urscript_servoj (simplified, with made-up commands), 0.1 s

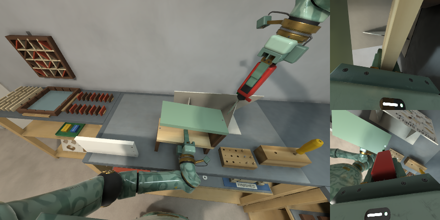R joints 121 48 -97 92 153 -118 46, 478 -250 424, 0 15 -99, 63 -77 -12, 42. L joints 33 -4 -86 70 -34 -97 33, 474 -68 108, 100 3 0, 0 16 -99, 18. Torso joints 387. Base. Head 5 46. Camera 130 6 625, 70 6 -72, 8 -100 0
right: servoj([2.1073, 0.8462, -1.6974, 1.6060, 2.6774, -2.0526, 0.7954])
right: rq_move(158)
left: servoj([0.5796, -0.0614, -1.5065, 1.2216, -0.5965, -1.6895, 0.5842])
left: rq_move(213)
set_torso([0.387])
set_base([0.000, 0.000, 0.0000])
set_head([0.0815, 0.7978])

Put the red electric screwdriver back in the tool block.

right: servoj([2.1088, 0.8459, -1.6978, 1.6076, 2.6791, -2.0531, 0.7967])
right: rq_move(181)
left: servoj([0.5791, -0.0628, -1.5063, 1.2204, -0.5945, -1.6930, 0.5759])
left: rq_move(255)
set_base([0.000, 0.000, -0.0001])
